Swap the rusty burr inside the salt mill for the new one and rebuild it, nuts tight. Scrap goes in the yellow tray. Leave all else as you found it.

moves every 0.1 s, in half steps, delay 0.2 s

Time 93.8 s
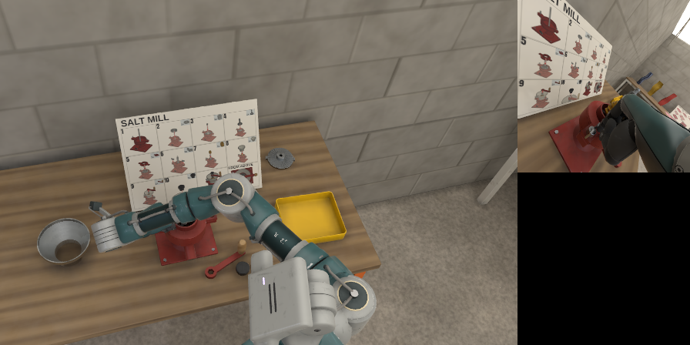C553 R467815435523595523567467566000t521544580i517547624m506544574r490541567l478539559e515747414

R485498518i500502501e495524493
R479498518e489528487
R473500507i500501500e485524480
R469498496e478518474
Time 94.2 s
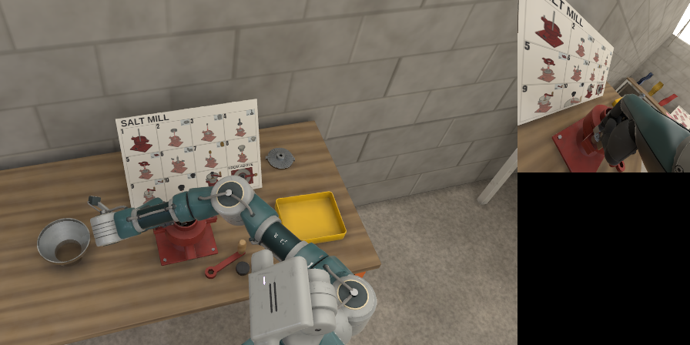C553 R465815439524595522567467566000t521544580i517548625m506544574r490541567l478539559e514750413

R471500485e476514472
R476500474i499502501e478504474
R487500469e485492482
R494498466i500501500e492484488
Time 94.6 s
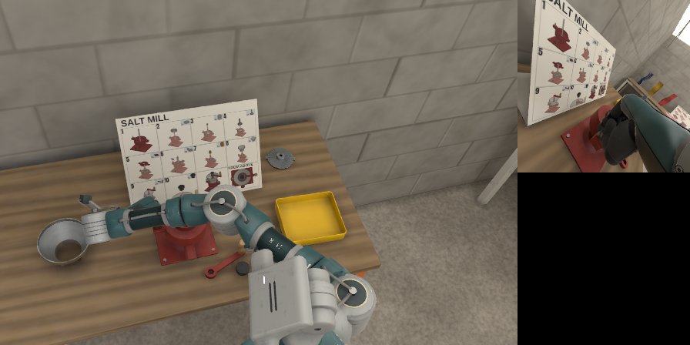C553 R460816438524595523568467566000t521544580i517548625m506544574r490541567l478539559e511753409

R505498466i500498499e497484497
R517498469e506480506
R526498478i500501500e513482514
R531498487498500501500i500502501e515486520
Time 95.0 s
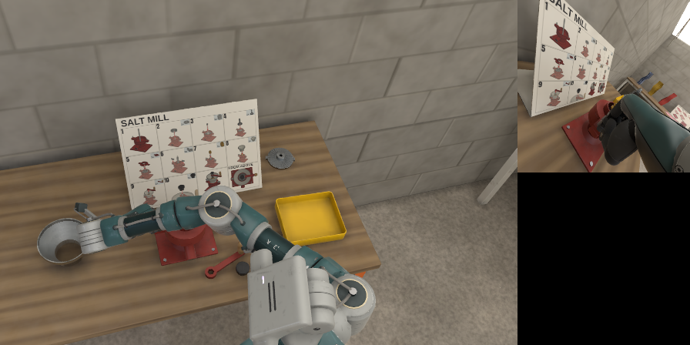C553 R459816431523594523567467566000t521544580i518546624m506544574r490541567l478539559e509749408

R532498500e518490521
R531498510i499502501
R524498521i499504501
R517500526i499506502
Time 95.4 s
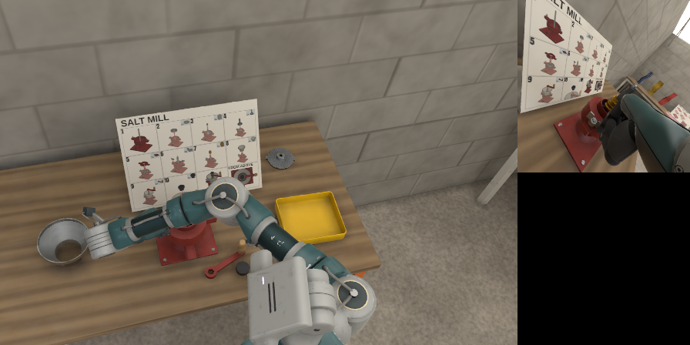C553 R465815430523595523567468567000t521544580i518544623m506544574r490541567l478539559e513746412

R506500530i498508503
R496500531i498508503
R486498528
R478498521i499504501e485526486
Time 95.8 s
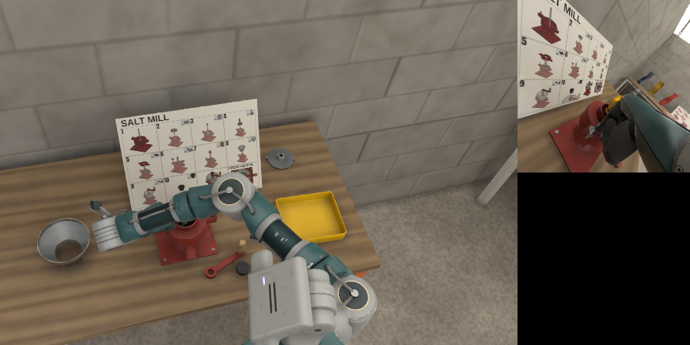C553 R467815436523595522567468567000t521544580i517548625m506544574r490541567l478539559e515746414

R472498510e483534483
R470500498i500499500e477532476
R472500486
R475500477i500498499
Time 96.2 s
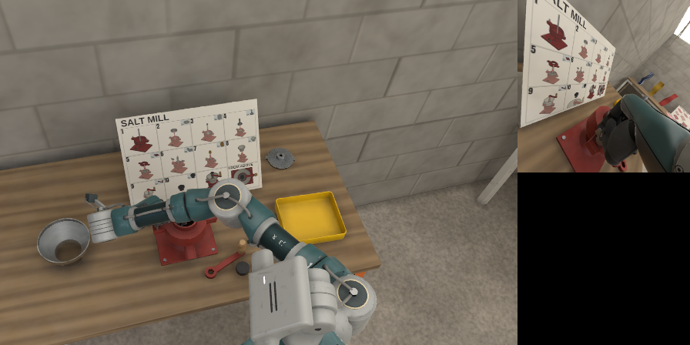C553 R462815439523595522568468567000t521544580i516552626m506544574r490541567l478539559e512751411

R483498470i500498499
R493498467e485492486
R505498466i501495499e497480497
R517498464i501494498e499480504
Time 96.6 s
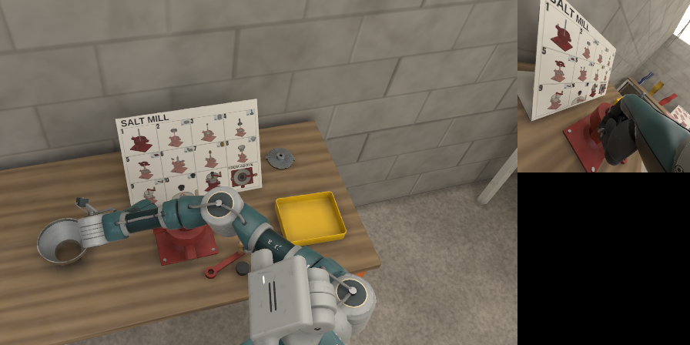C553 R458815435523595522567468567000t521544580i516555626m506544574r490541567l478539559e509752408

R528498471i500494498e511480513
R533498484i500497499e512486517
R532498500e517490519
R527500510i500500501
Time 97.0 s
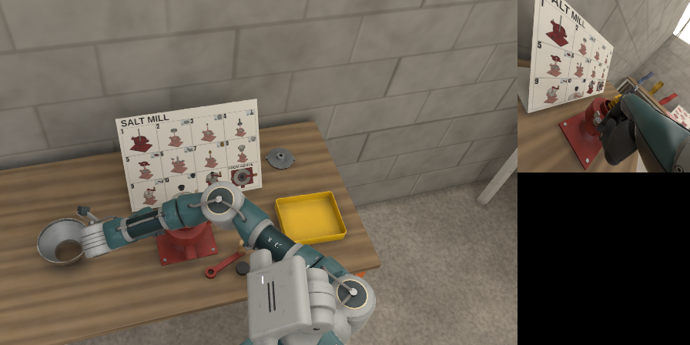C553 R461815430523595523567468567000t521544580i518546624m506544574r490541567l478539559e510748409

R518500511
hold
Ri500501500
R502498499
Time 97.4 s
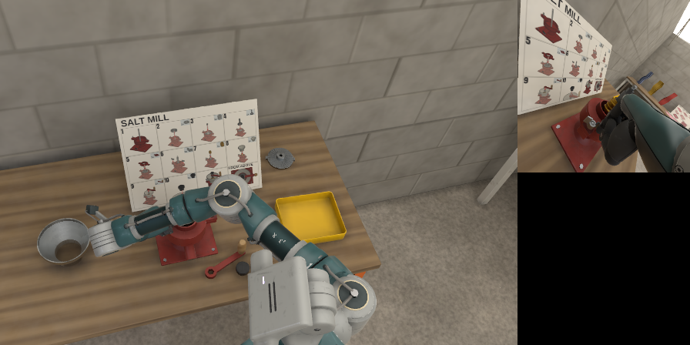C553 R466815431523595522567468567000t521544580i518543623m506544574r490541567l478539559e514746413

R503498501
R507498508i499502501
R513498519i499503501
R510498528i499504501
R500498530
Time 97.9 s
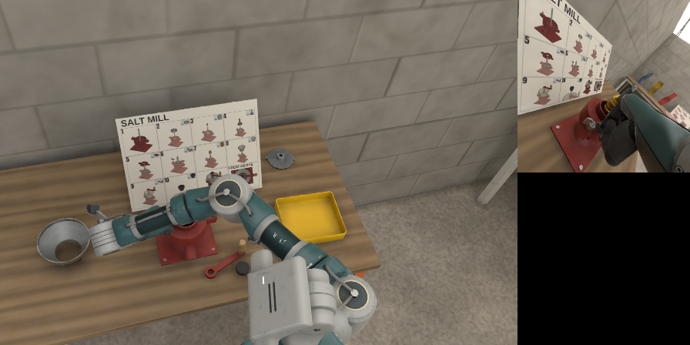C553 R466815432523595522567468567000t521543581i518542623m506544574r490541567l478539559e515746414

R488498527i499505502e496516495
R478500522i498505502e490528489
R470500512i498506502e485530482
R468498500i498505501e477528476
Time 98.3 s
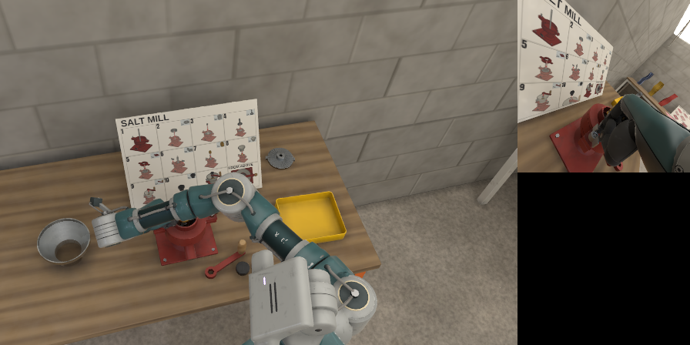C553 R466815438523595522567468567000t521544580i517546624m506544574r490541567l478539559e515748413

R470498487i499503501
R476500479i499500500
R482500472e479498478
R491498467i500499500e484490484
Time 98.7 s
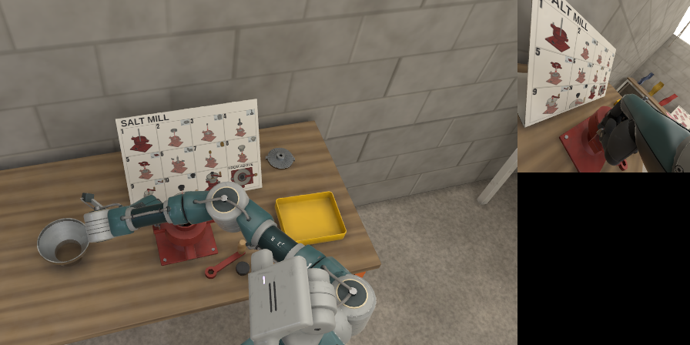C553 R460815438523595522567468567000t521544580i516553626m506544574r490541567l478539559e510752409

R503498465i500494498e492486494
R513498466i501493498e501484504
R525498468e508480510
R529498481i500499500e509484514
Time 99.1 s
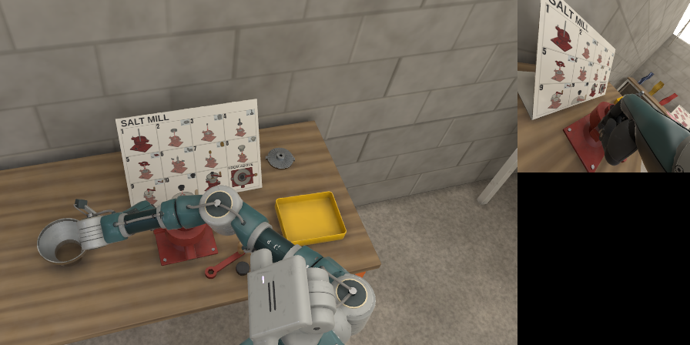C553 R458815433523595523567468567000t521544580i517551625m506544574r490541567l478539559e509749408

R532500495i499501500e517490519
R532500506e520492521
R527498516i499503501
R521500522i499503501
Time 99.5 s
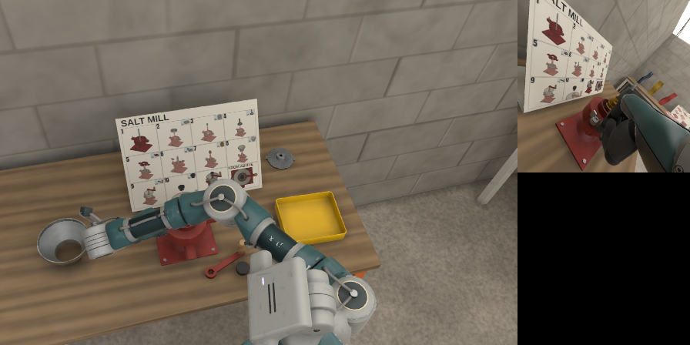C553 R464815430523595523567468567000t521544580i518544623m506544574r490541567l478539559e513746412

R512500528
R502500531i499504502
R492498530i498506502e499514498
R481500526e490524491
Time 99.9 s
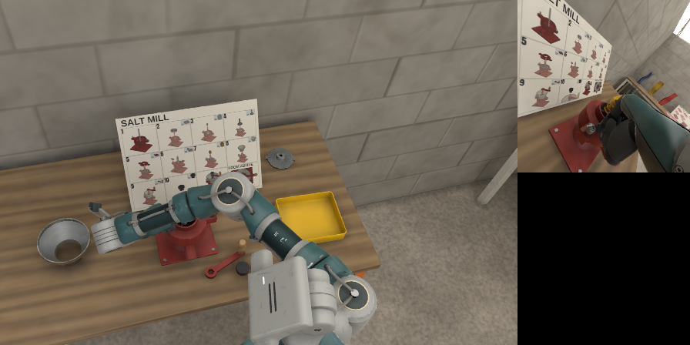C553 R467815434523595522567468567000t521544580i518542622m506544574r490541567l478539559e515745414

R474500516i499503501e481530483
R470498504i499502501e478530478
R470498492e476522474
R473498484
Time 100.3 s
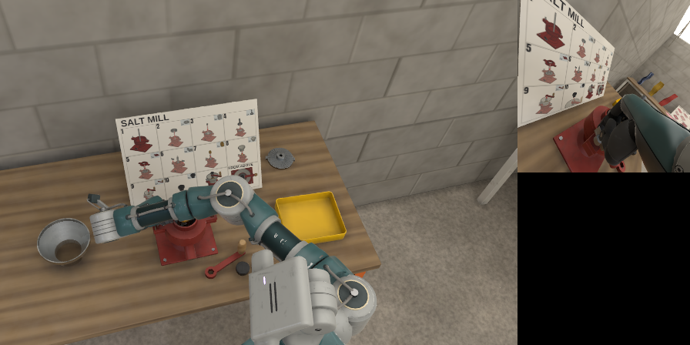C553 R464815439523595522567468567000t521544580i517550625m506544574r490541567l478539559e514749413

R478500474i500499499
R487500469i500498499e483498483
R499498466i500497499e491488493
R507498466i500497499e497482499
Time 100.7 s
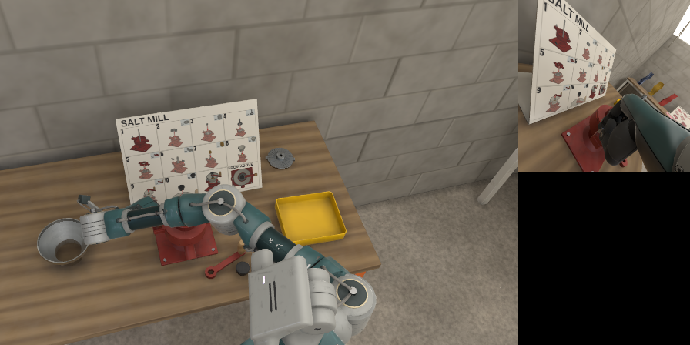C553 R459815437523595522567468567000t521544580i516554626m506544574r490541567l478539559e510752408

R517498471i500498499e502482506
R526498478i500499499e508480512
R532498489
R532498500i499501500
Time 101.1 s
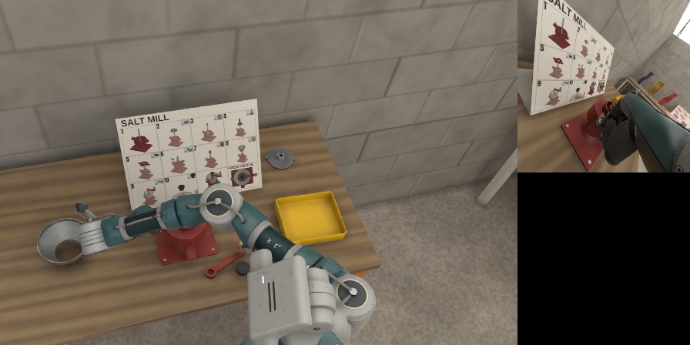C553 R459815431523595523567468567000t521544580i517547624m506544574r490541567l478539559e509748408

R530500513i499505502
R524500521
R516498526
R506500530i499504501
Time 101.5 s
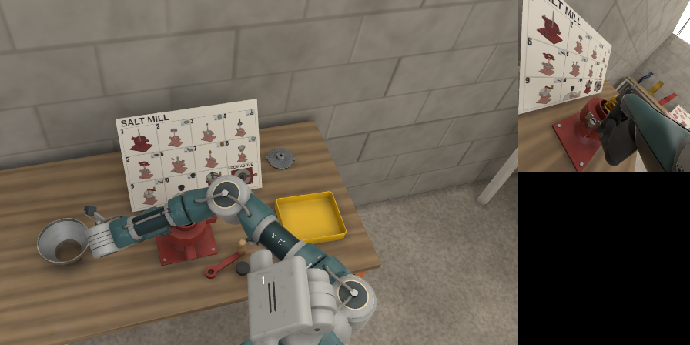C553 R466815431523595522567468567000t521543580i518544623m506544574r490541567l478539559e514745413

R496498531i499505502
R486498528
R478498516i499503501e487526488
R472498505i500501500e483534483
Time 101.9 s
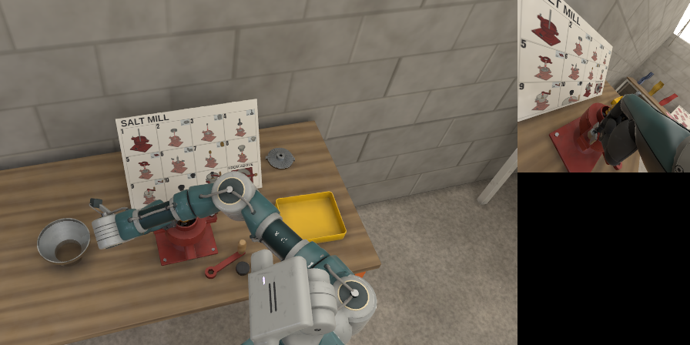C553 R467814437523595522567468567000t521544580i517547624m506544574r490541567l478539559e515746413

R473500495e478532478
R475498488
R485500488i500502501
Ri500502501
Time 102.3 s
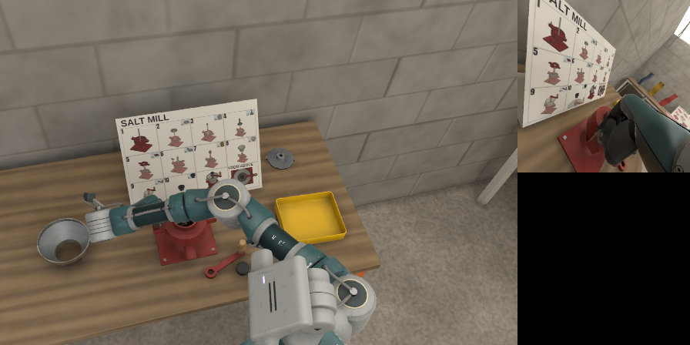C553 R461814439523595522567468567000t521544580i518546624m506544574r490541567l478539559e511751410

hold
hold
hold
R494498487
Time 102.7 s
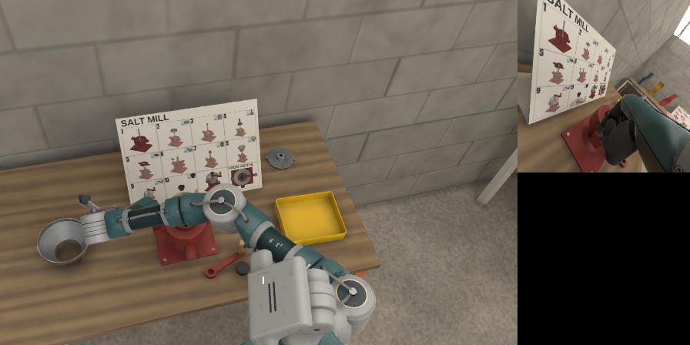C553 R460815438523595522567468567000t521544580i518548625m506544574r490541567l478539559e511751409

R488498477e483498483
R493500468e487490486
R504498469e492486494
R515498471e501482504
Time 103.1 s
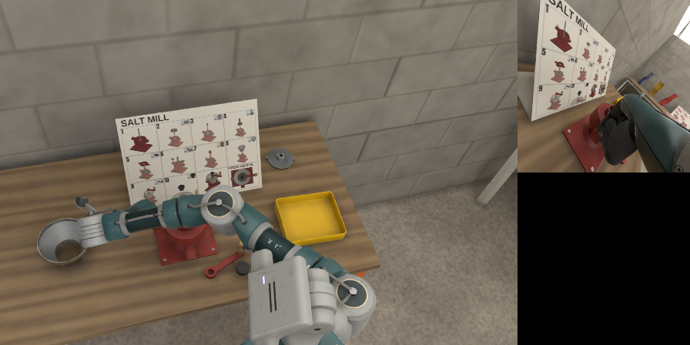C553 R458815434523595522567468567000t521544580i518548625m506544574r490541567l478539559e509750407

R524498477e506484511
R530498488e515486518
R533498497e518488521
R530498508e517488519
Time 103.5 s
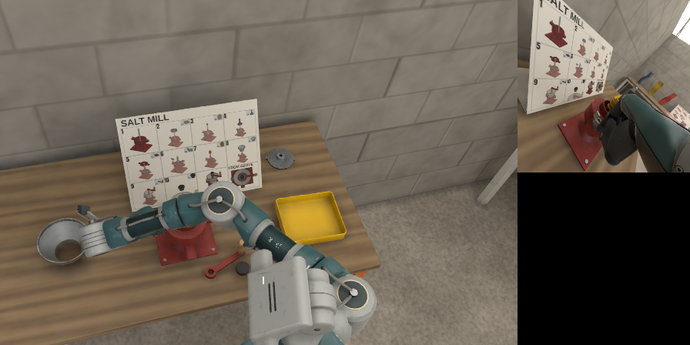C553 R462814430523595523567468567000t521544580i518548625m506544574r490541567l478539559e511747410

R525498517e514494516
R514498523
R504500524
R499498515
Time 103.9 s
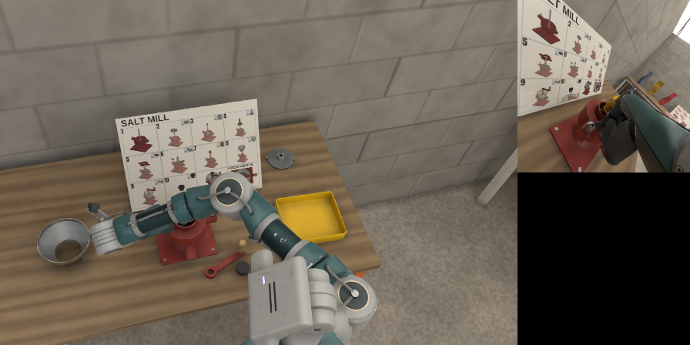C553 R467814433523595522567468567000t521544580i518548625m506544574r490541567l478539559e515745414

R499500504
hold
hold
R503496490
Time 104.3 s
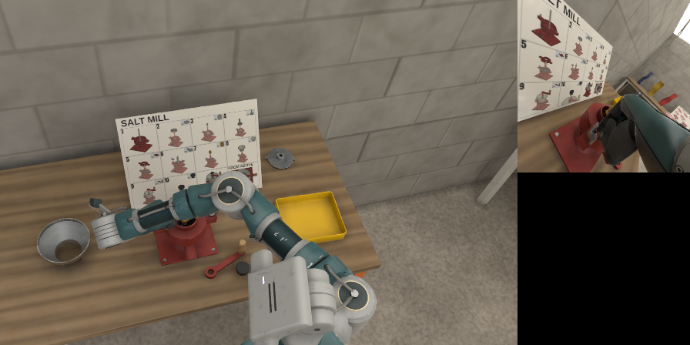C553 R467814435523595522567468567000t521544580i518548625m506544574r490541567l478539559e515745414

R505492483
R504476486
R504458494e505468502
R510436503500492500500e519448512
R517420507500482500500e531422517
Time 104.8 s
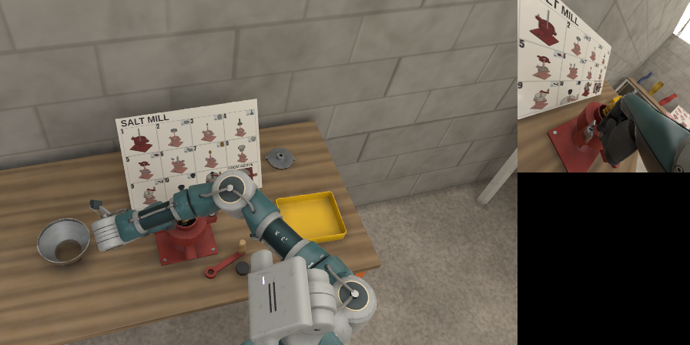C553 R468811434523595522567468567000t521544580i518548625m506544574r490541567l478539559e516741415

R527408510500476500500e544402516
R534406512500472500500e555404517
R537418515500468500500e567426523
R538438517500466500500e572444524
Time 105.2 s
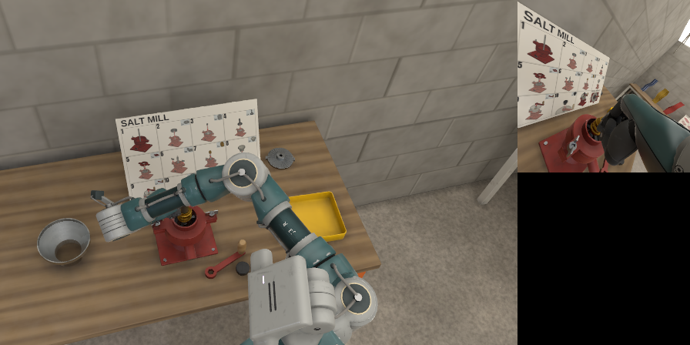C553 R471797435520595525560468574000t521544580i518548625m506544574r490541567l478539559e522728417

R540460518500464500500
R540476518502464499500
R540490518502462499500
R540498518500462500500
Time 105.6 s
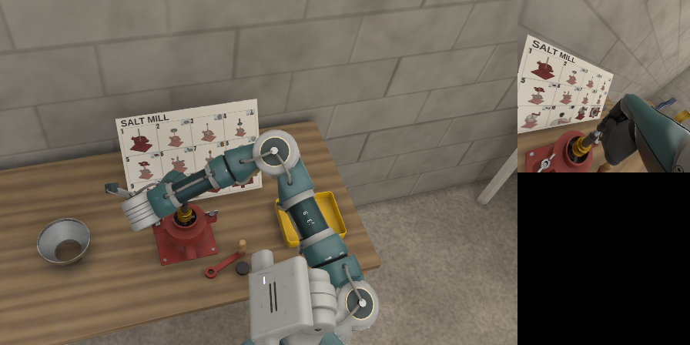C553 R479783440512595529537468587000t521544580i518548625m506544574r490541567l478539559e541713423

R542504517500464500500
R542514517500464500500
R540528518500464500500
R540546518500464500500e582532522
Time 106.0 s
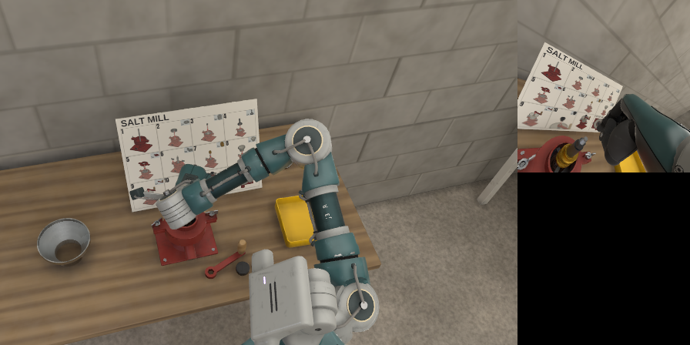C553 R487783444505595532516468593000t521544580i518548625m506544574r490541567l478539559e553711427

R537568515500466500500e580568529
R532584514500468500500e576598529
R530586513502472499500e573594521
R525574510502478499500e556576510
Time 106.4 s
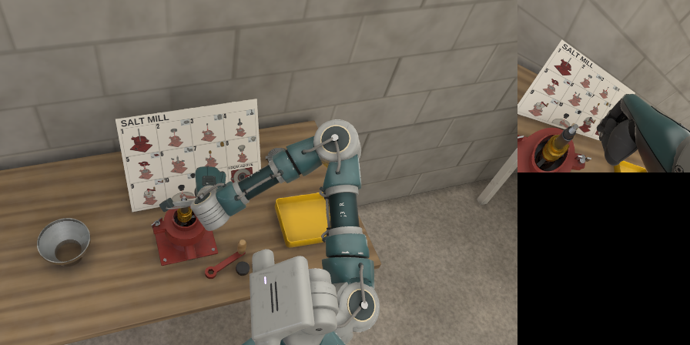C553 R495792448497595532491468594000t521544580i518548625m506544574r490541567l478539559e570718432

R514554504501486502500e537556504
R506536500e515538501
R501516497e509522501
R499504498500500500500e504508501
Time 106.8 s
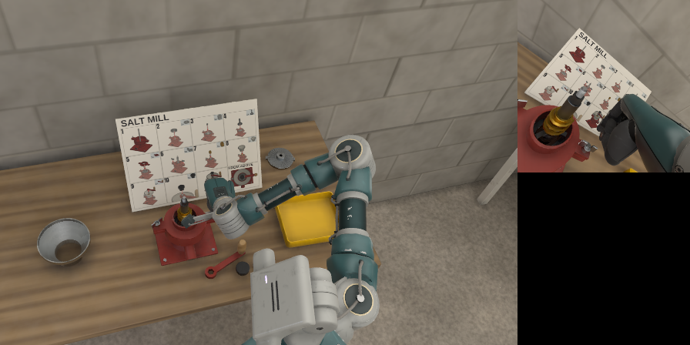C553 R499808451492595531476468592000t521544580i518548625m506544574r490541567l478539559e582736435

hold
hold
hold
hold
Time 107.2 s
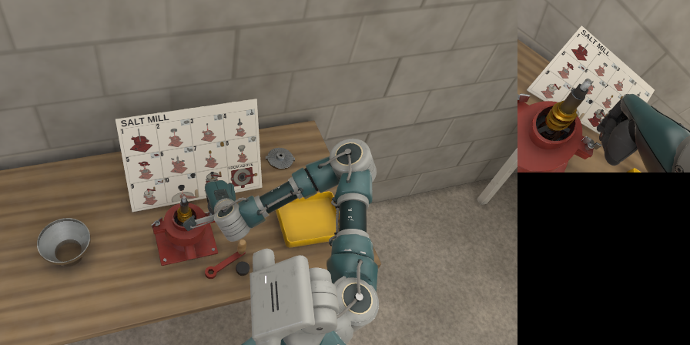C553 R500810451492595531476468592000t521544580i518548625m506544574r490541567l478539559e582736435

hold
R499510496502500499500
R499520496
R499526496
R499522496
R495514491
R489504487
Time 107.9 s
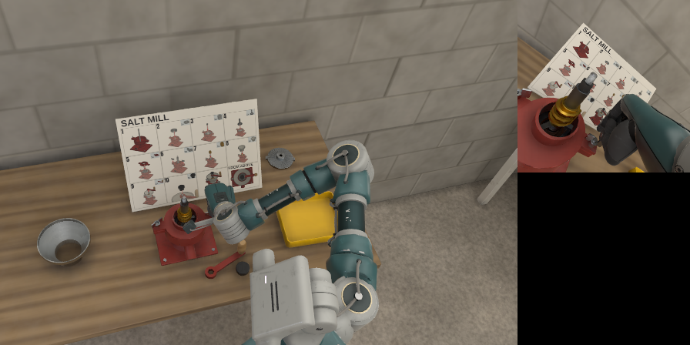C553 R499814451492595531476468591000t521544580i518548625m506544574r490541567l478539559e581739435

R487498486
R488498485
R492498484
R495500480e483496500
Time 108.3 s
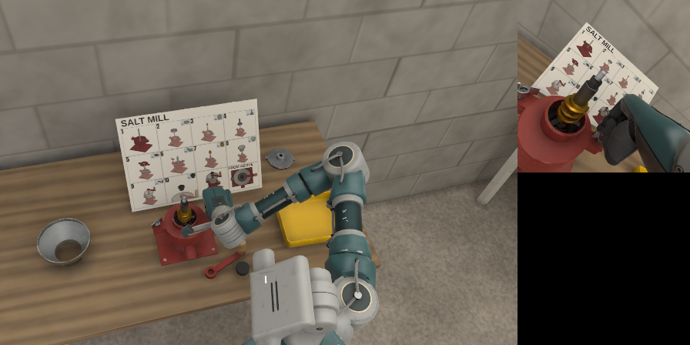C553 R497815449492595532476467591000t521544580i518548625m506544574r490541567l478539559e578740436

R499500479e485496499
R501500478e494498500
R504498480500500500500i500497499e500504500
R508498480i500496499
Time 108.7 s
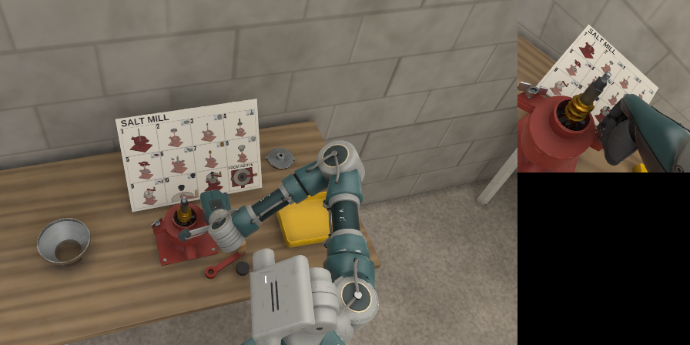C553 R497815446492594532476467591000t521544580i517551626m506544574r490541567l478539559e576739436

R514498480i500495498
R521500480i500494498
R528500488
R531500498
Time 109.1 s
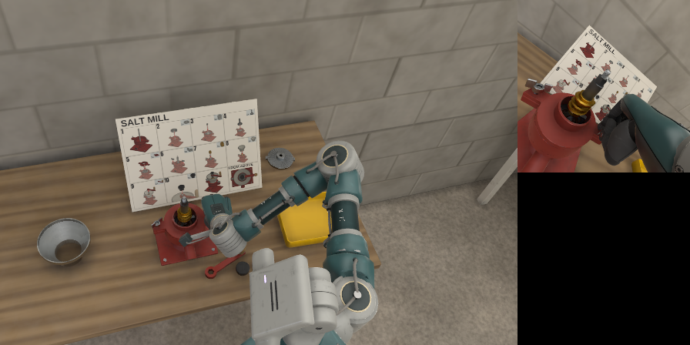C553 R498815443492594532476467591000t521544580i517550625m506544574r490541567l478539559e576740436

R529498511i500499500
R524498519
R514498527i500501500e534514494
R504498528i499503501e524512496
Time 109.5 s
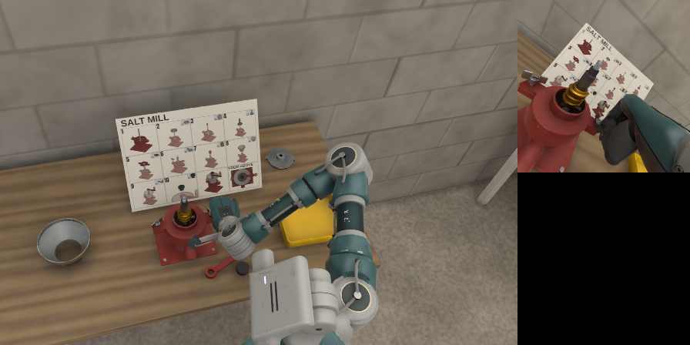C553 R504815443492595532476467591000t521544580i518544623m506544574r490541567l478539559e584740435

R493498528e510504499
R481498526
R474498517i499506502
R468498507i498507503
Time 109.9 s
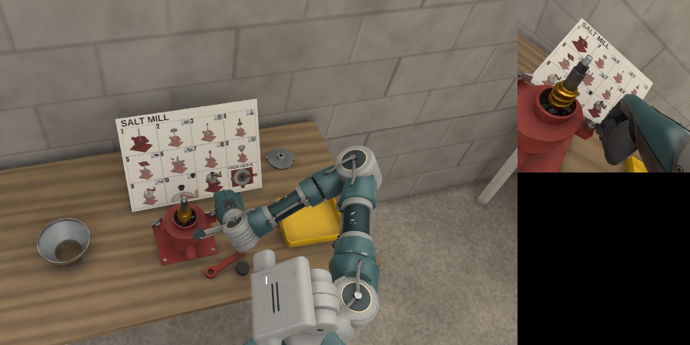C553 R505815449492595531476468591000t521544580i518541622m506544574r490541567l478539559e586742435

R467498497i498507503
R468498486i499505502
R474498475i499504501
R481498469
